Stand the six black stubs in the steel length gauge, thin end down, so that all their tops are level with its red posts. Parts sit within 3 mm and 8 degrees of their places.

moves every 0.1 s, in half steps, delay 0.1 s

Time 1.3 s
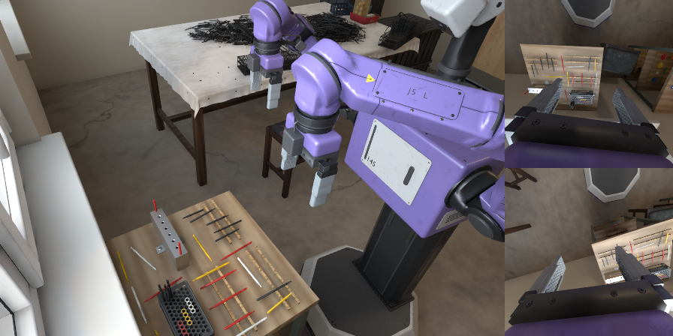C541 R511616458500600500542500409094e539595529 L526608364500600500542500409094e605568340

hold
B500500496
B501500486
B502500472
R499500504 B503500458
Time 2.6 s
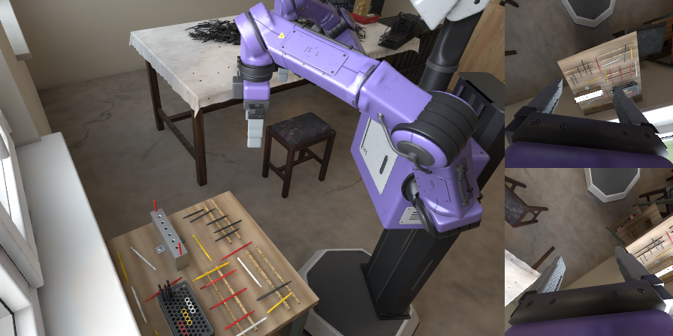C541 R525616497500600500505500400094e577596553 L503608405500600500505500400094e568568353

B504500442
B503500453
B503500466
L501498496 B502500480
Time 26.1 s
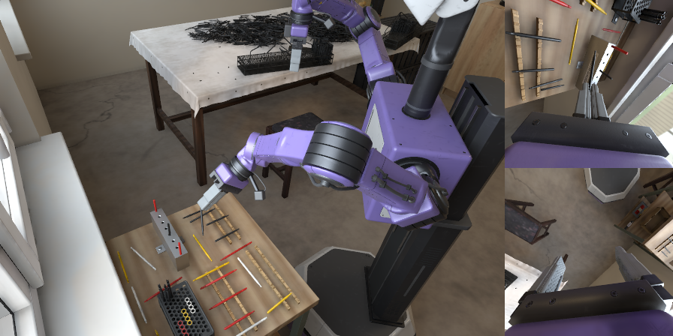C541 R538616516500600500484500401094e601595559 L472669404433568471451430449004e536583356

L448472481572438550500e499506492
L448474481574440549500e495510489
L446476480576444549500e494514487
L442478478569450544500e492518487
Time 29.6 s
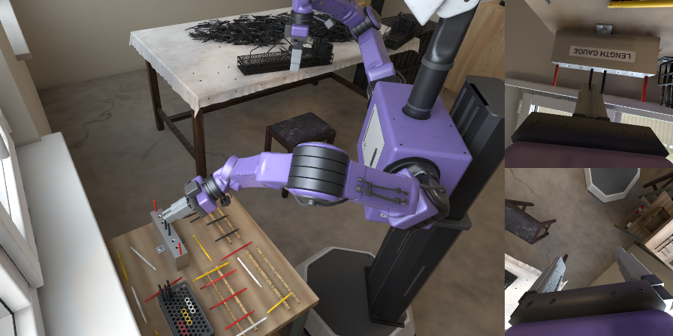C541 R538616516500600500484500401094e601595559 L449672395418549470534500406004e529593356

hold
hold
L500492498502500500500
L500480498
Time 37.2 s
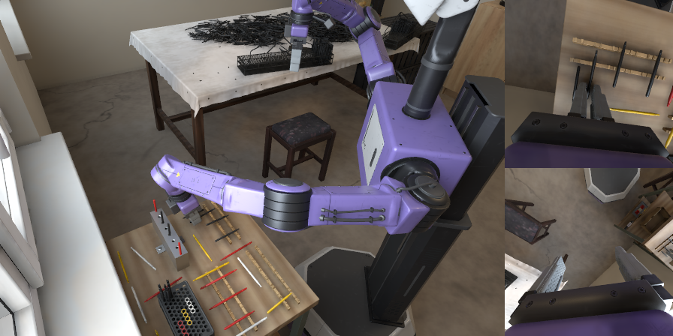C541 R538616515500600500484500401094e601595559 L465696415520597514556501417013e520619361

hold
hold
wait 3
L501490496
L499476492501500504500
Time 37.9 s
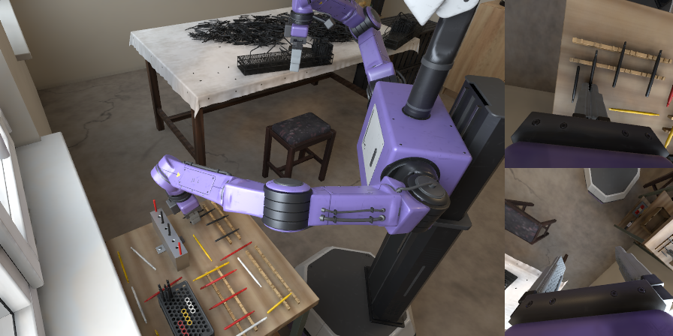C541 R538616515500600500484500401094e601595559 L465696415520597514556500417004e520619361

L497456479504498517500e513470451
L494444471506498531500e527458423
L487440462509500550500e545450395
L483440459509504566500e558454385
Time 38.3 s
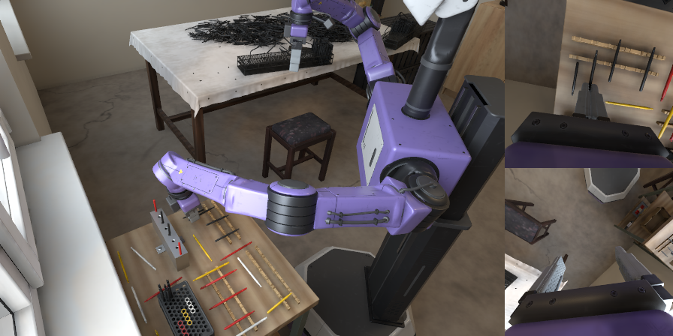C541 R538616516500600500484500401094e601595559 L464692413515598515556504418004e522615354

L480444457507510578500e569462382
L480442457502514585500e574474391
L482444455494516584500e569484409
L484444451483516580500e563494424
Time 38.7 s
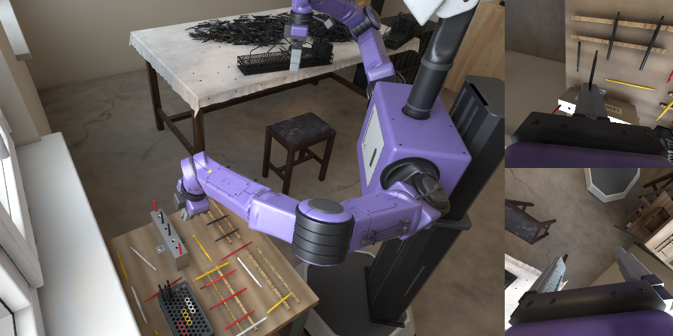C541 R538616515500600500484500401094e601595559 L461681405471594520545532416004e533608335

L485444447467512576500e548496448
L482444441451504574500e528498472
L483446435438490572500
L482448429430478567500
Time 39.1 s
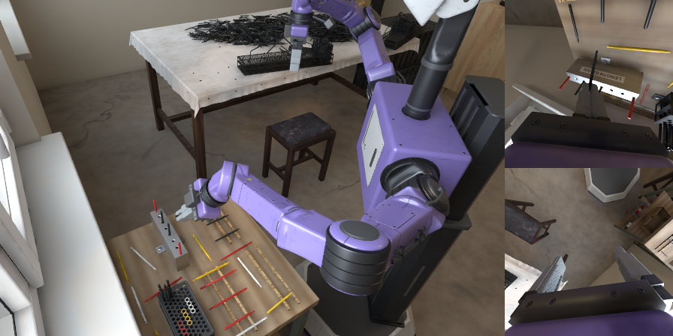C541 R538616515500600500484500401094e601595559 L458671396433574511522533408004e542607324

L482452425434470557500
L482462425445468547500
L484482439463474531500
L488502458479484517500
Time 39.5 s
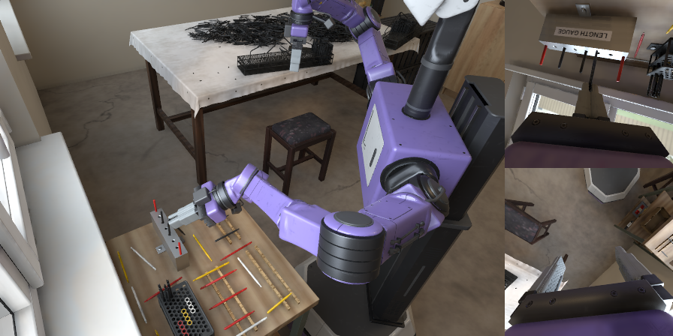C541 R538616516500600500484500401094e601595559 L455663383413544478528506404004e539605328

L491508479491492507500
hold
L498502498
hold
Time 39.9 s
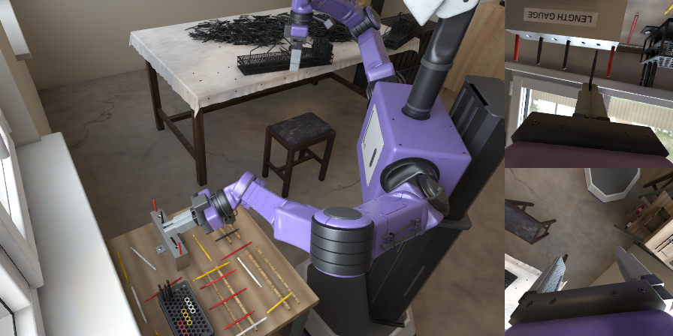C541 R538616515500600500484500401094e601595559 L454664378412535468534500406004e537605330

hold
L500508500500500502500
L500514500
L502516500498500502500
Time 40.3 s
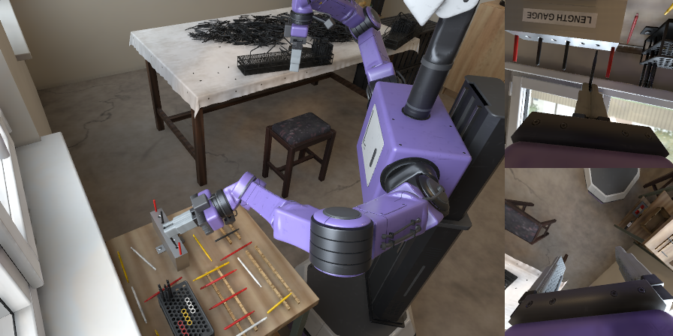C541 R538616515500600500484500401094e601595559 L454664378412534468535500406004e537605330

L504514503
L510510503
L515508506
L519508507
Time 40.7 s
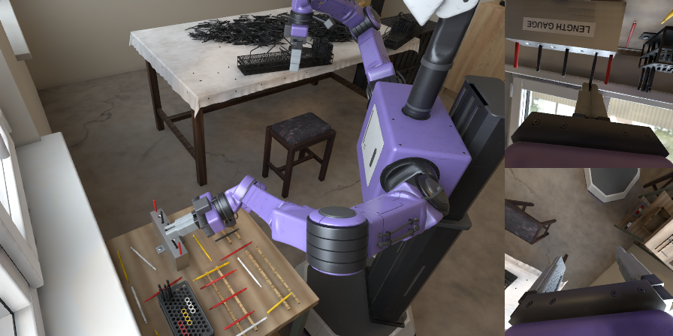C541 R538616516500600500484500401094e601595559 L454667378412533467534500406004e536606331

L523512507
L521514507
L517518506
L510522503
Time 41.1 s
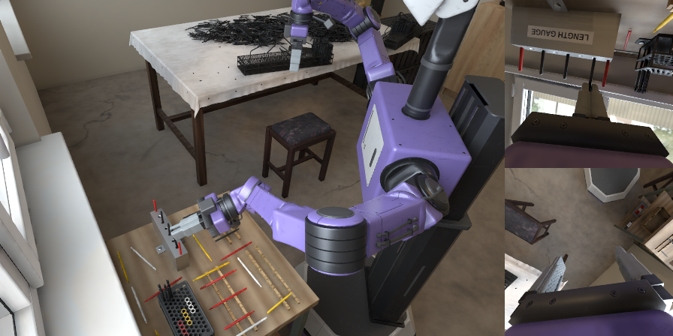C541 R538616516500600500484500401094e601595559 L457668379411533467534500406004e535607332

L506526501e494514501
L502530500
L500530500
L500526500
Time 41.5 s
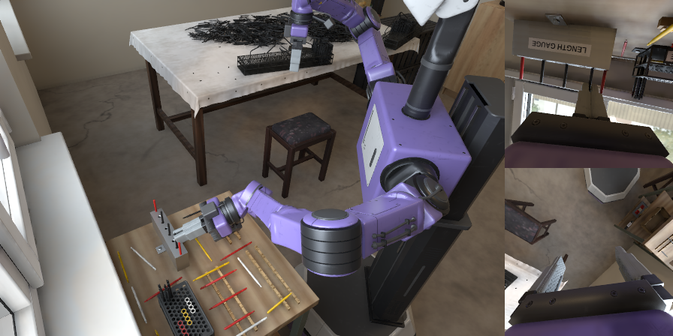C541 R538616515500600500484500401094e601595559 L458673380412533467535500406004e534609332

L500518500
L500510500
hold
hold
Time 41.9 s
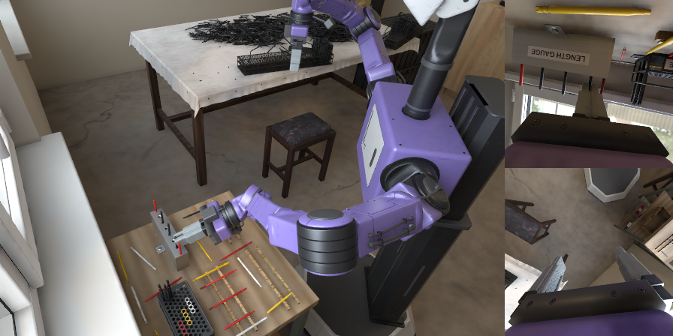C541 R538616516500600500484500401094e601595559 L458675380411533467534500406004e533610333

hold
L500504500500500498510
L500504500502500498509
hold
hold
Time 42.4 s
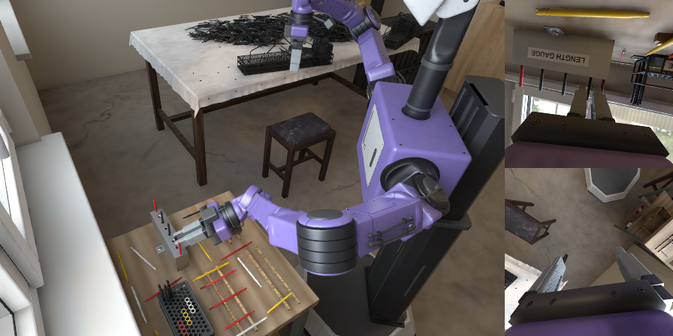C541 R538616515500600500484500401094e601595559 L458676380412534467534500406013e533610333

hold
hold
hold
L510496503500500498500
L521494509503500492500
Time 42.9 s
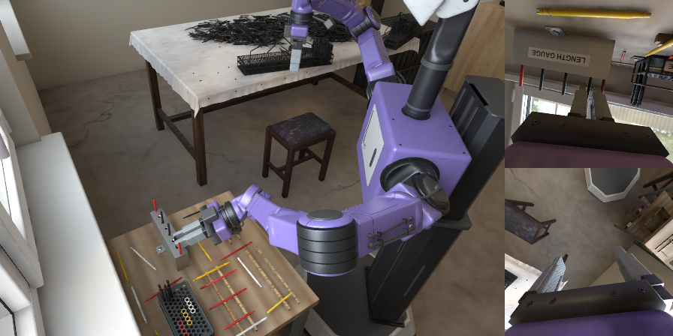C541 R538616515500600500484500401094e601595559 L458676380412534468534500406013e533610333

L530498514515500476500
L534506519528498457500
L537512523541498439500
L541516528547498426509e535488464
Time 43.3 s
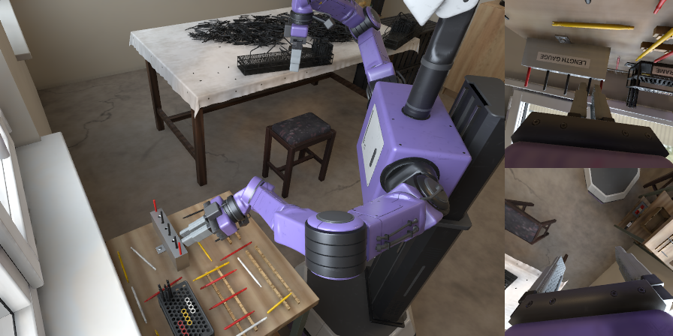C541 R538616516500600500484500401094e601595559 L462676382417546470535503406013e535608331

L542518532549496420500e526496473
L544518534547494420500e512500487
L544516534546492417500e498502502
L546516535544490413500e486508510
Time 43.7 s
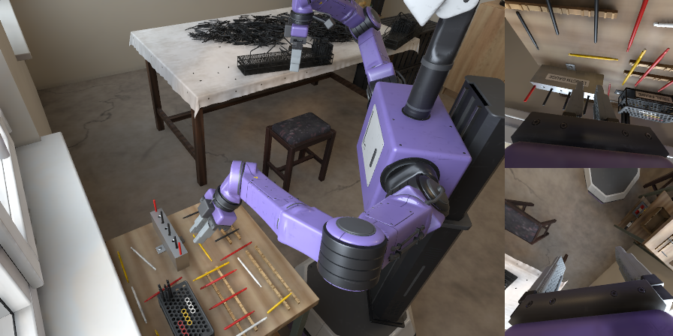C541 R538616515500600500484500401094e601595559 L470679386447584487541511409022e540607326

L547514537545490409500e475514523
L547514537543488407500e463522535
L544512534538490412500e458526543
L538512531531492421500e458530545
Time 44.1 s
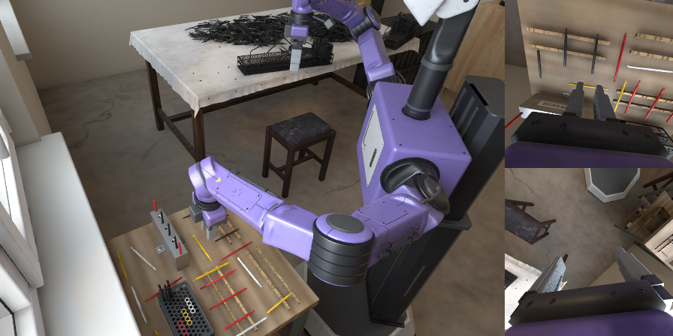C541 R538616515500600500484500401094e601595559 L479682393503599512554509416022e537608329

L529512524522494442500
L522514517513496463500
L513512510506498483500
hold
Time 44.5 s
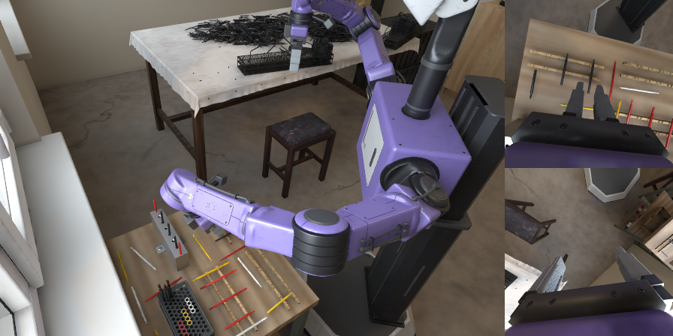C541 R538616516500600500484500401094e601595559 L483684397534591525558501419022e531613335

L502502502500500498500
hold
hold
L503516496500500500496
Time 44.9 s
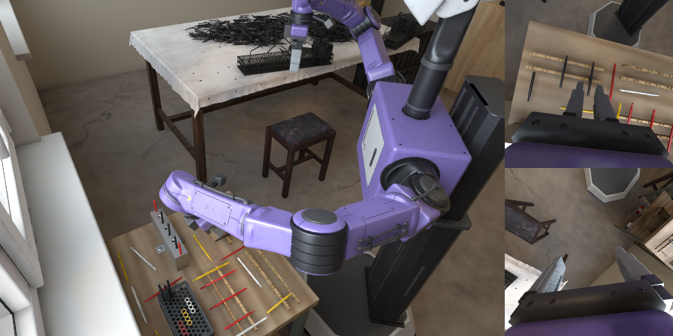C541 R538616516500600500484500401094e601595559 L484685398535590525558500419022e530613336

L503530494
L505542493
L503542496
L500534498
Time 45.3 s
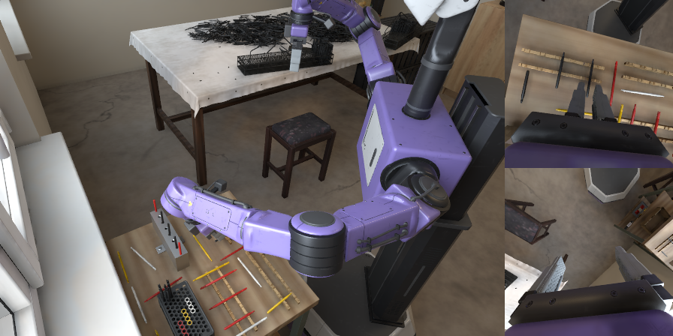C541 R538616515500600500484500401094e601595559 L484690397535590525558500419018e530615336

L500524500
hold
hold
hold
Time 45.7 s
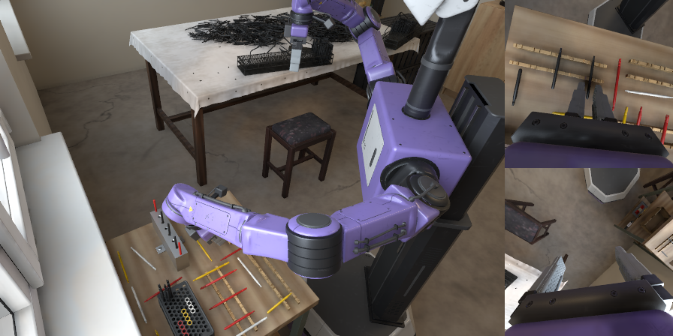C541 R538616516500600500484500401094e601595559 L484694397535590525558500419018e529617337

L500500500500500500482
hold
hold
hold
hold
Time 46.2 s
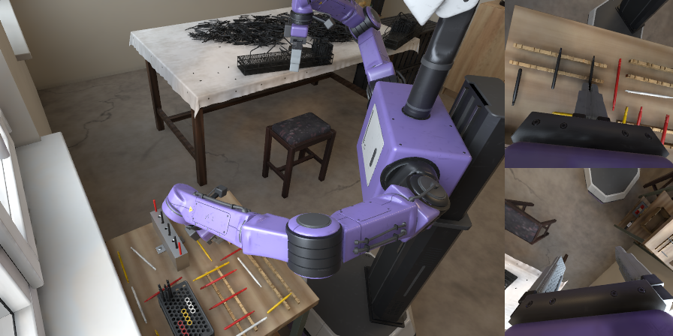C541 R538616515500600500484500401094e601595559 L484694397535590525558500419004e529617337

hold
L500490500
L496476499497500504500
L486460500493502519500e512480487
L474448498486506541500
L460444499477508561500
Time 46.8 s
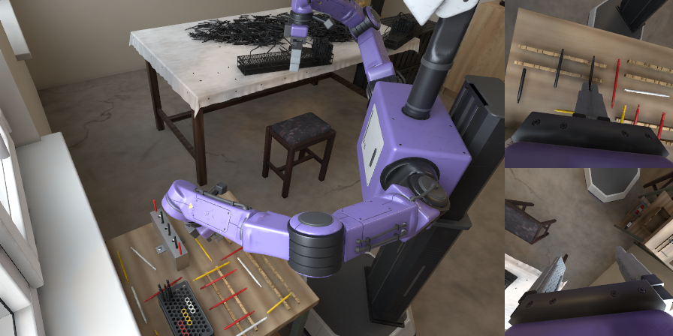C541 R538616515500600500484500401094e601595559 L483691397533591524558501419004e530615336

L448442497469510579500
L440442496464512588500e526448489
L434440497459514589500e520452499
L430440496457512589500e510456514
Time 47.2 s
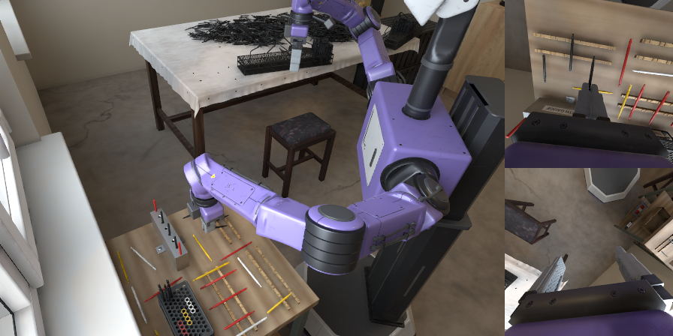C541 R538616515500600500484500401094e601595559 L477682396500599510552509415004e535606333

L426440498453512588500e498460528
L426442498450510588500e488464543
L426444498450508586500e478472558
L428452498453506576500e473482563
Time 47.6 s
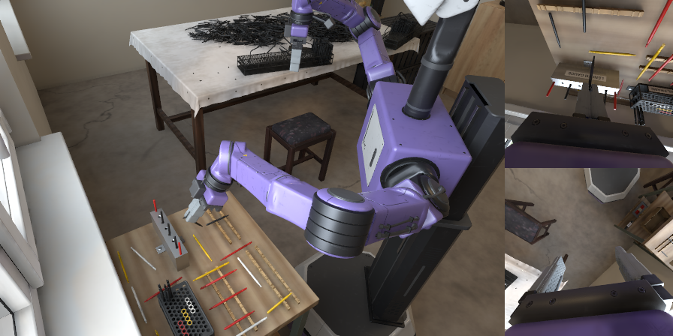C541 R538616515500600500484500401094e601595559 L463671395444582485539509408004e535599336

L431460501461504563500e471494563
L444478498472502543500
L460496497485500524500
L478504495
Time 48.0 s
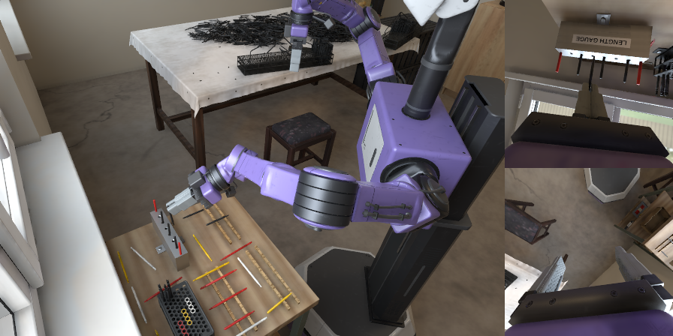C541 R538616516500600500484500401094e601595559 L451664396418548471534501406004e531597346

L490504497497500504500
hold
hold
hold
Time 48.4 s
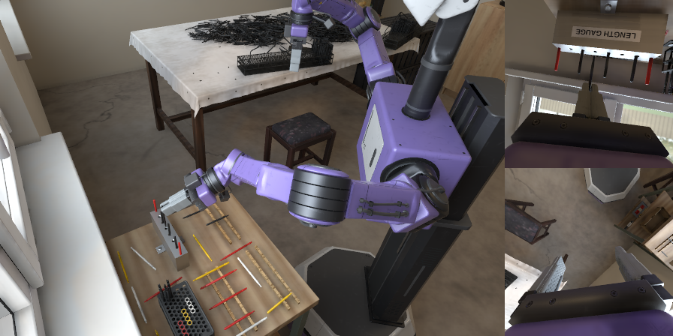C541 R538616515500600500484500401094e601595559 L449664395415544469534500406004e530598348

L500510500
L500520500
L500534500
L500542500
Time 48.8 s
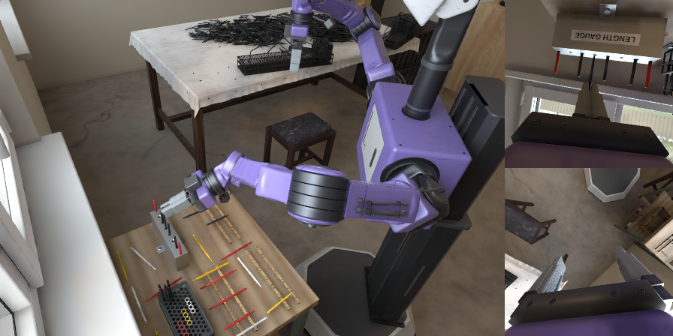C541 R538616515500600500484500401094e601595559 L449666395416544469534500406004e529599348

L500544500
L502540500
L500528500
L502520500
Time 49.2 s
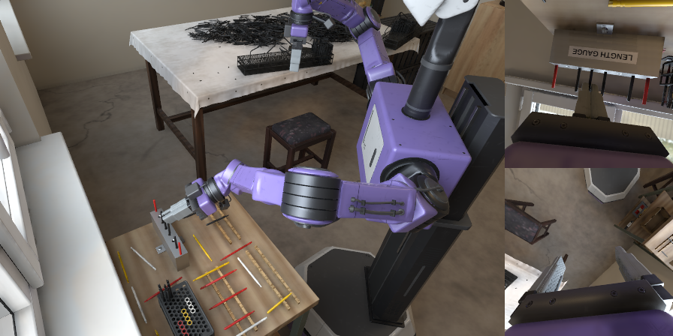C541 R538616516500600500484500401094e601595559 L449673395415544469534500406004e527601351

hold
L500504500
hold
hold
L500502500500500498510
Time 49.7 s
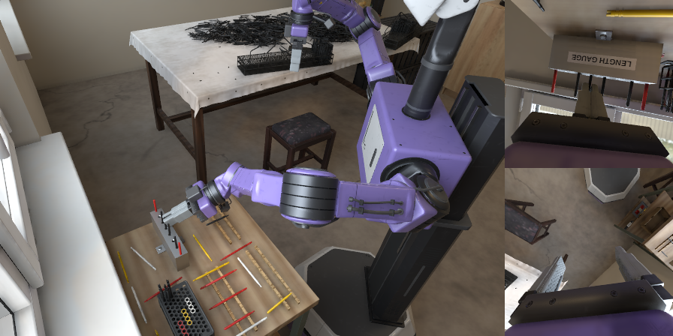C541 R538616516500600500484500401094e601595559 L449675395415543469534500406004e527602351

L500502500500500498509
hold
hold
hold
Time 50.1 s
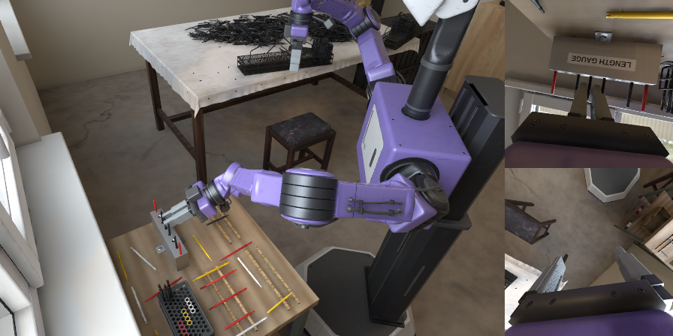C541 R538616515500600500484500401094e601595559 L449676395416544469534500406013e527603351

hold
hold
L511498506503500496500
L523498511507498491500e506496489
L534504517518498470500e511494475
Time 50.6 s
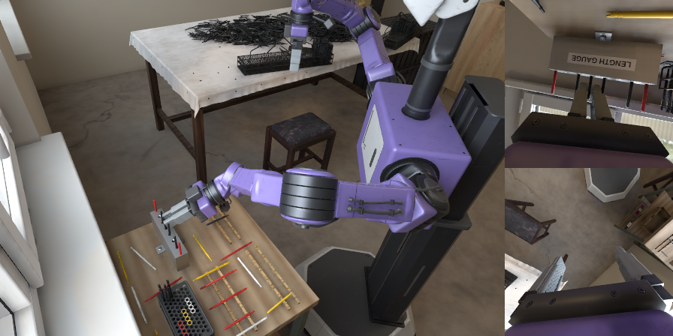C541 R538616516500600500484500401094e601595559 L449675395416544469534500406013e527602351

L541512522531498450500e517494462
L547518527542496429500e520496456
L552522533548494418509e515506462
L556520536551492410500e506518473
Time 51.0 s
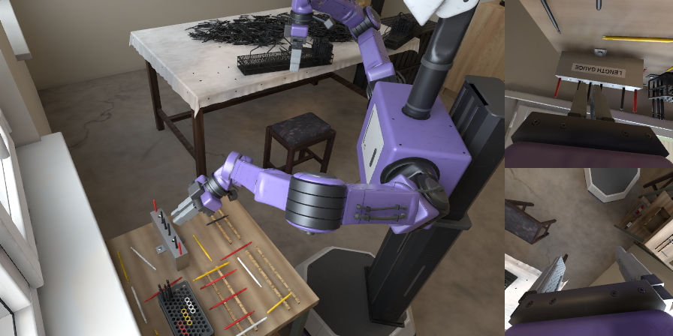C541 R538616516500600500484500401094e601595559 L456677398430568476537505407013e529601346

L557520538551492408500e496528485
L559518538550490402500e484540502
L559516538548488400500e473550521
L558514536544490403500e467552536
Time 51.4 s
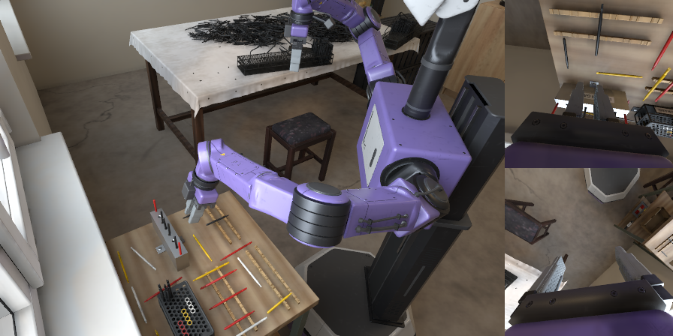C541 R538616516500600500484500401094e601595559 L465681404477597498546509412022e529605343

L552514533536492412500e468554544
L541514528525494435500e474546539
L530516520516496458500
L516512512
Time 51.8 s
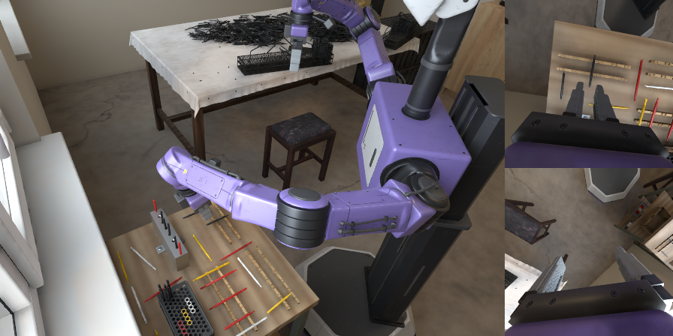C541 R538616516500600500484500401094e601595559 L474683410528594520554502416022e524614349

L508508503
L502502500500500498500
hold
hold
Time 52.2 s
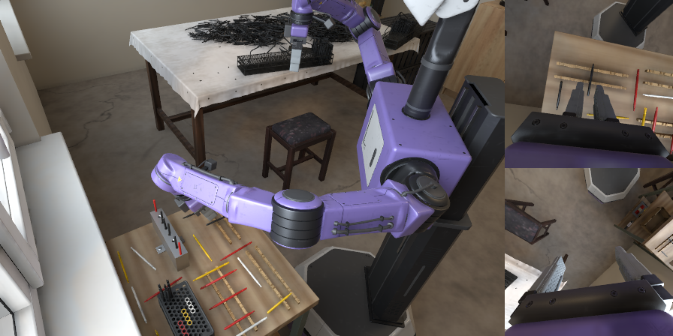C541 R538616515500600500484500401094e601595559 L476685412536590524555500416022e523616350

L502516498500500500496
L505530497500500498500
L505542495
L503542496
